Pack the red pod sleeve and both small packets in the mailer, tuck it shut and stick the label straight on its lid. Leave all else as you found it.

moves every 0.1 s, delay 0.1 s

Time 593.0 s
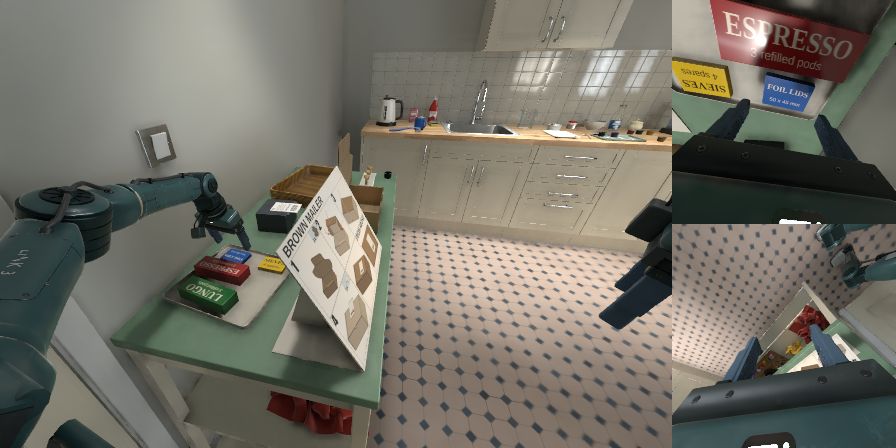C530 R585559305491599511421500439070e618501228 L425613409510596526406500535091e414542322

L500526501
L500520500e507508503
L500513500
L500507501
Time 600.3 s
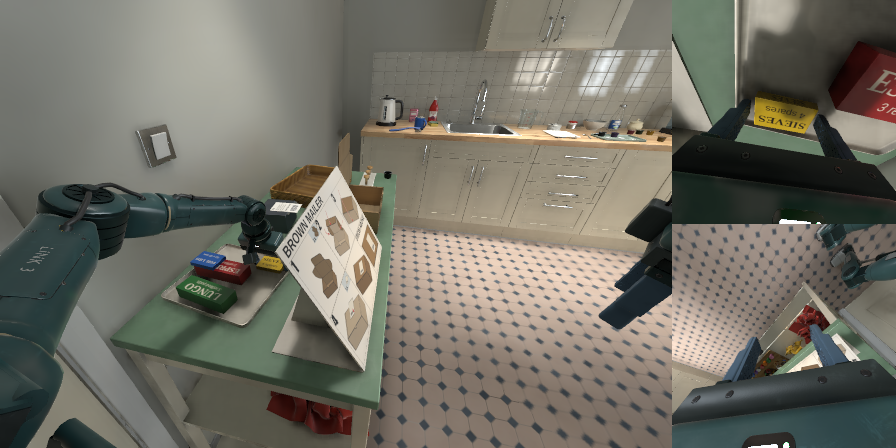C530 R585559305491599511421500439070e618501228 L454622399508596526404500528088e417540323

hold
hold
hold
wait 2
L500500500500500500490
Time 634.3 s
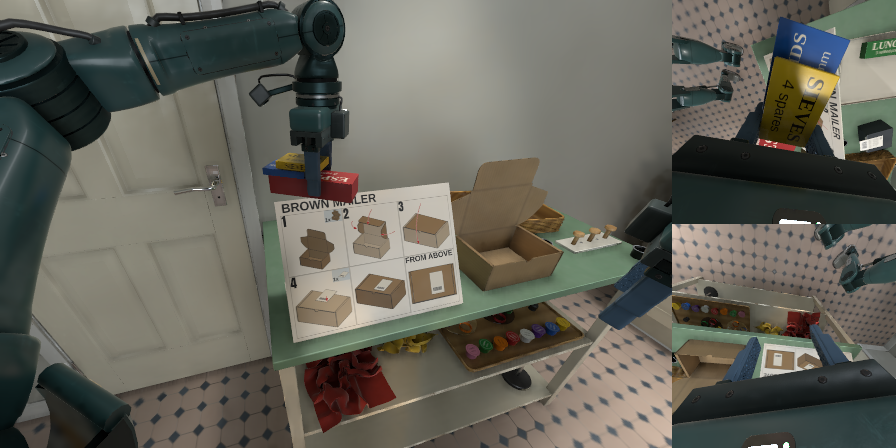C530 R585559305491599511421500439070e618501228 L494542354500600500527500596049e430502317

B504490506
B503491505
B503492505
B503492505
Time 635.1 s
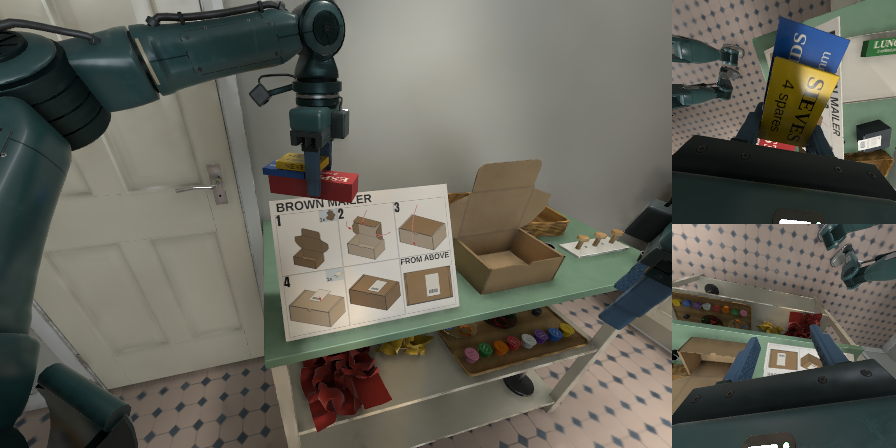C530 R585559305491599511421500439070e618501228 L494542354500600500527500596049e430502317

B502496502
B501497502
hold
hold
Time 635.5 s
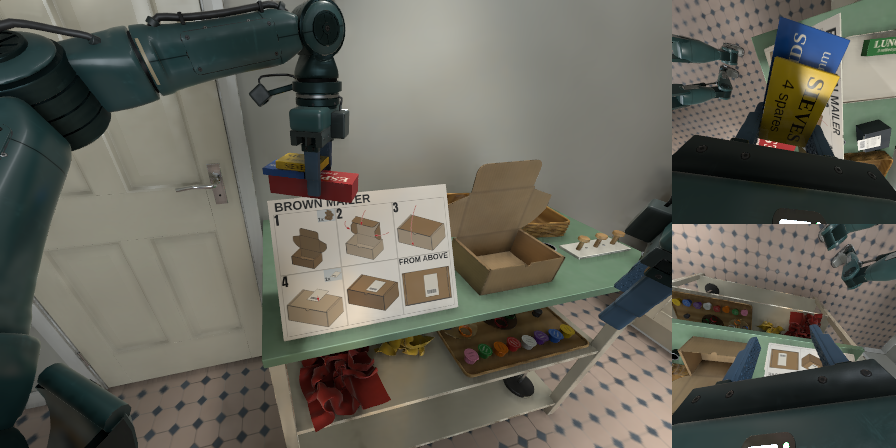C530 R585559305491599511421500439070e618501228 L494542354500600500527500596049e429502317

B500499500
B501498501
B501498502
B502497502
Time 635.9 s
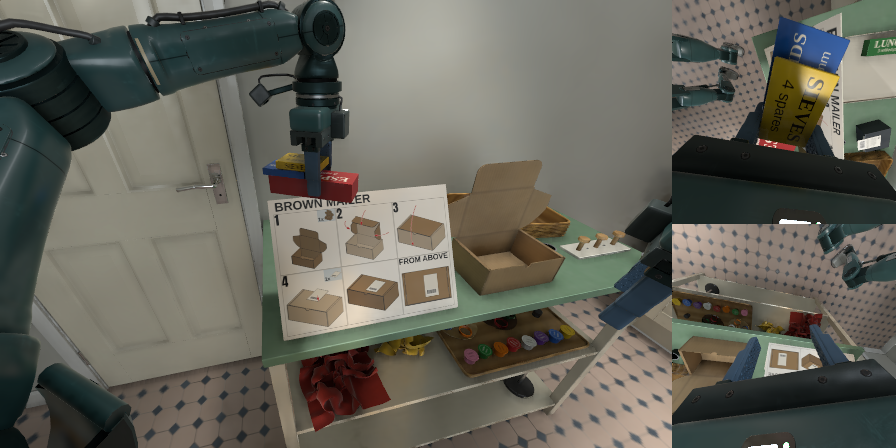C530 R585559305491599511421500439070e618501228 L494542354500600500527500596049e429502317

B502496502
B502494503
B502493504
B503493505
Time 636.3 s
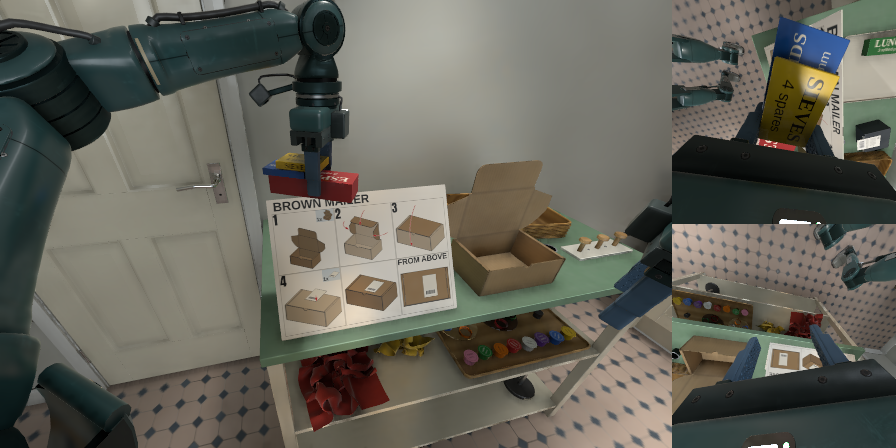C530 R585559305491599511421500439070e618501228 L494542354500600500527500596049e430502317

B503493505
B503492505
B504491505
B504491506
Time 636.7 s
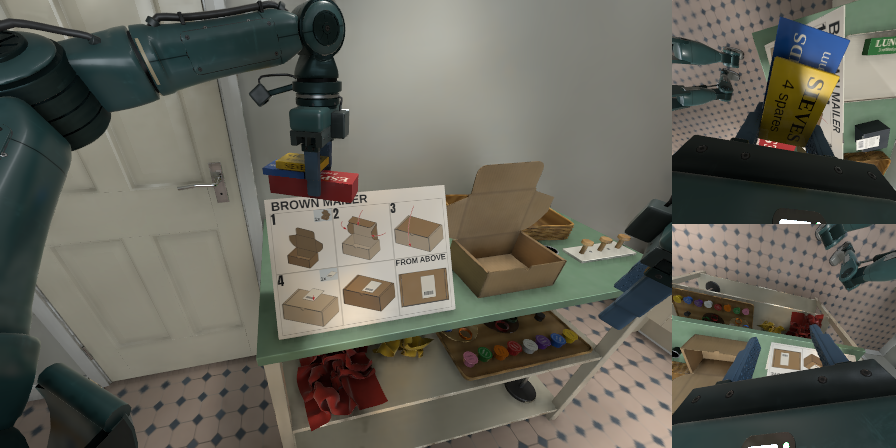C530 R585559305491599511421500439070e618501228 L494542354500600500527500596049e430502317

B504491506
B504490506
B504490506
B504490506
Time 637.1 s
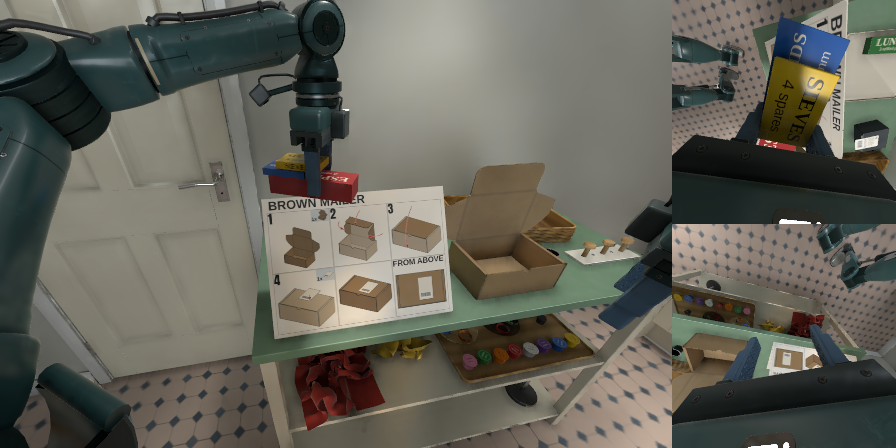C530 R585559305491599511421500439070e618501228 L494542354500600500527500596049e430502317

B504490506
B503491506
B503491505
B503492505
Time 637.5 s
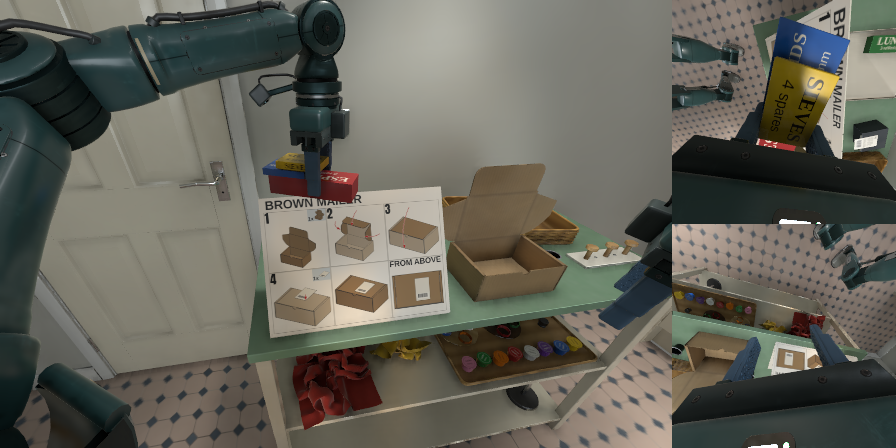C530 R585559305491599511421500439070e618501228 L494542354500600500527500596049e430502317

B503492505
B503493505
B503493504
B503494503
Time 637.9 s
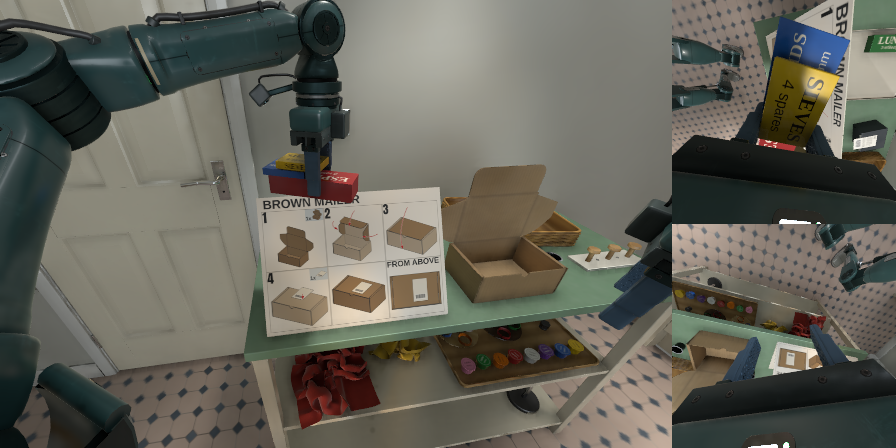C530 R585559305491599511421500439070e618501228 L494542354500600500527500596049e430502317

B502495503
B501496503
B501497502
hold
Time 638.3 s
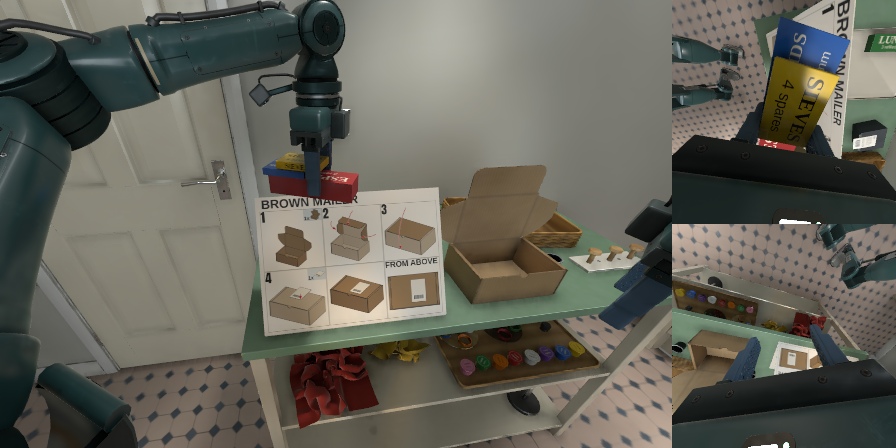C530 R585559305491599511421500439070e618501228 L494542354500600500527500596049e430502317

hold
B500499500
B501498501
B501498502
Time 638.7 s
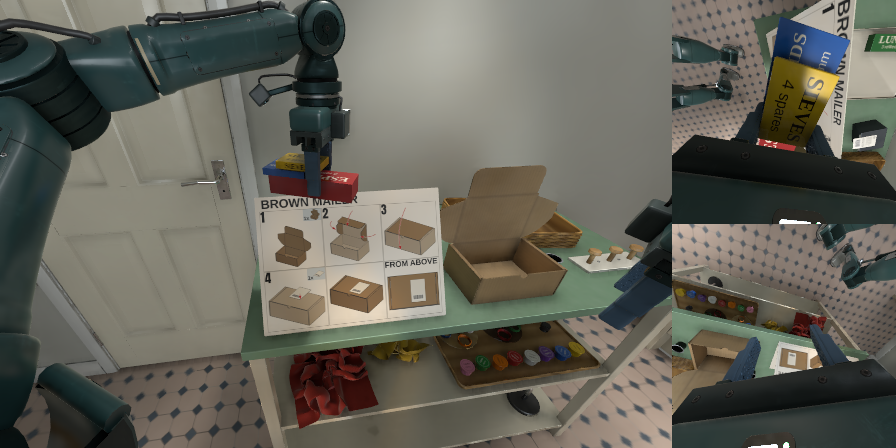C530 R585559305491599511421500439070e618501228 L494542354500600500527500596049e430502317

B501497502
B502495503
B503494504
B503493504
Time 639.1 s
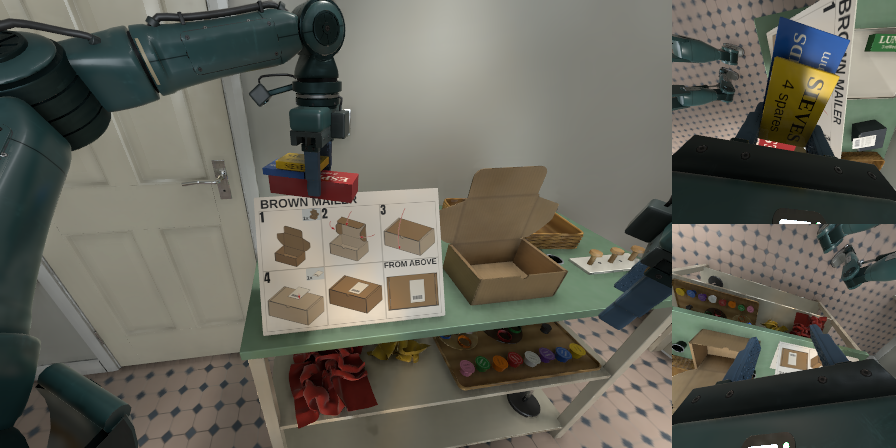C530 R585559305491599511421500439070e618501228 L494542354500600500527500596049e430502317

B503493504
B503492505
B503491506
B503491506
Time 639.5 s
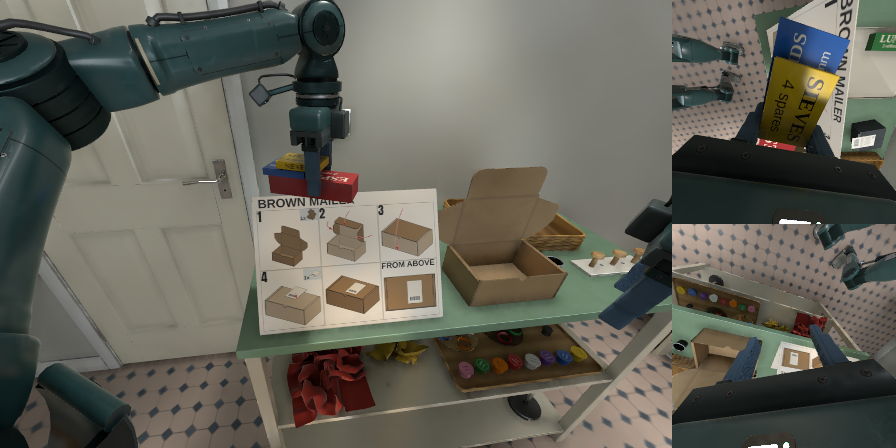C530 R585559305491599511421500439070e618501228 L494542354500600500527500596049e430502317

B504491505
B504490505
B504490506
B504490507
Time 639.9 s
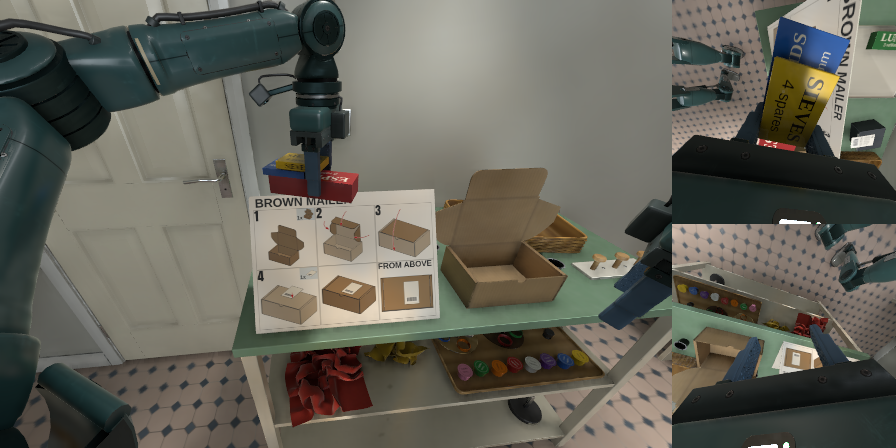C530 R585559305491599511421500439070e618501228 L494542354500600500527500596049e429502317

B504491506
B504491505
B503492505
B503492505
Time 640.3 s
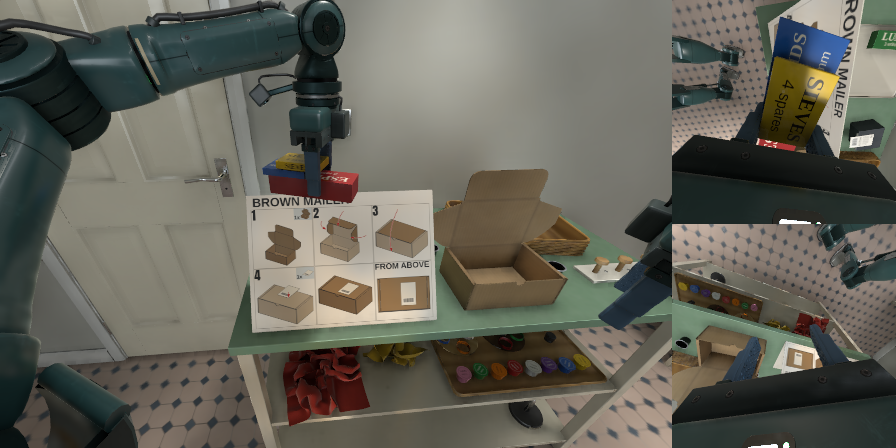C530 R585559305491599511421500439070e618501228 L494542354500600500527500596049e429502317

B503493505
B503493504
B502494503
B502495503
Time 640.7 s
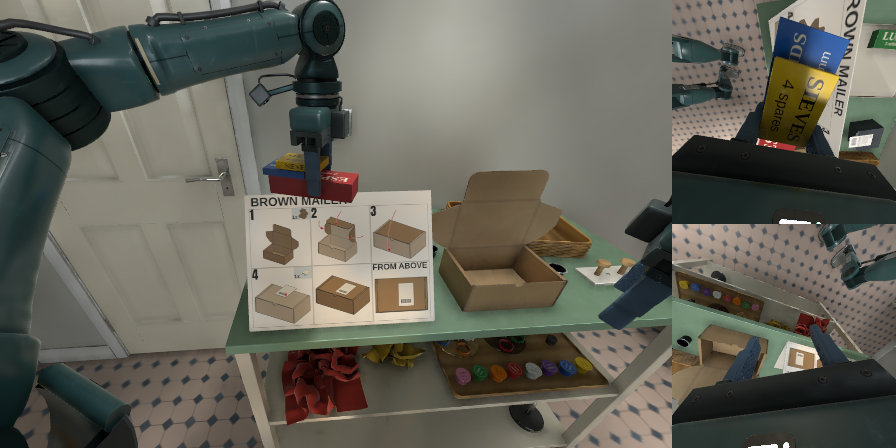C530 R585559305491599511421500439070e618501228 L494542354500600500527500596049e430502317

B501497503
B501498502
hold
hold
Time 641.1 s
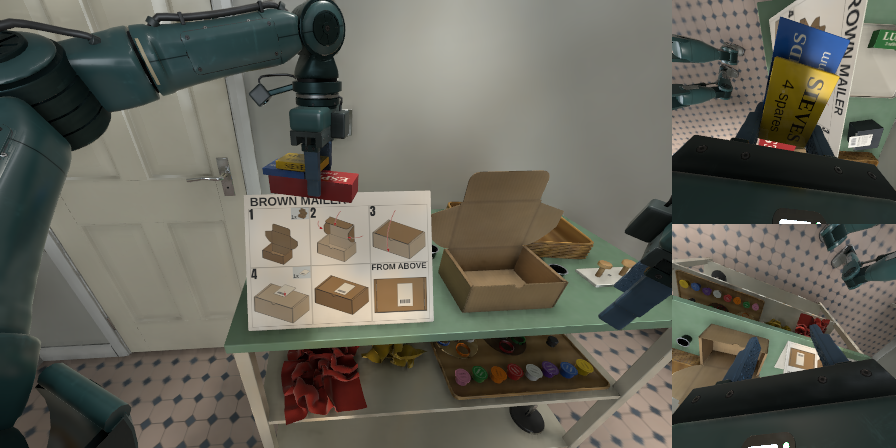C530 R585559305491599511421500439070e618501228 L494542354500600500527500596049e430502317

B500499500
B501497501
B501496502
B502496503
